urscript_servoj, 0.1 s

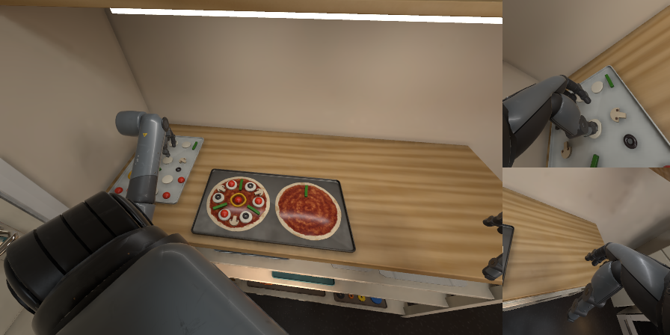R joints 36 85 -20 125 -113 80 -125, 488 -223 1094, 0 0 -100, 99 -12 0, 96, tips 17 -13 122, 29 106 123, 6 107 125, -18 107 121. L joints -5 26 44 103 24 -79 2, 367 668 921, 0 -1 -100, -78 -63 1, 24, tips 17 -18 124, 26 -75 125, 6 -44 74, -13 -40 67. Torso joints 699. Base. Head 38 48. Camera 112 49 1452, 53 41 -74, 62 -79 0
servoj([0.6220, 1.4760, -0.3555, 2.1792, -1.9785, 1.3992, -2.1840]) # right
rq_move(0) # right
set_thumb([0.017, -0.013, 0.122]) # right
set_index([0.029, 0.106, 0.123]) # right
set_middle([0.006, 0.107, 0.125]) # right
set_ring([-0.018, 0.107, 0.121]) # right
servoj([-0.0929, 0.4553, 0.7757, 1.7937, 0.4130, -1.3835, 0.0403]) # left
rq_move(190) # left
set_thumb([0.017, -0.018, 0.124]) # left
set_index([0.026, -0.075, 0.125]) # left
set_middle([0.006, -0.044, 0.074]) # left
set_ring([-0.013, -0.040, 0.067]) # left
set_torso([0.699])
set_base([0.000, 0.000, 0.0000])
set_head([0.6632, 0.8360])

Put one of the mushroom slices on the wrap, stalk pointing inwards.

servoj([0.6227, 1.4755, -0.3563, 2.1787, -1.9789, 1.4001, -2.1844]) # right
servoj([-0.0655, 0.5187, 0.8251, 1.6575, 0.3747, -1.3403, 0.0827]) # left
rq_move(191) # left
set_index([0.026, -0.074, 0.125]) # left
set_ring([-0.013, -0.040, 0.066]) # left
set_base([0.000, 0.000, 0.0005])
set_head([0.6617, 0.8366])
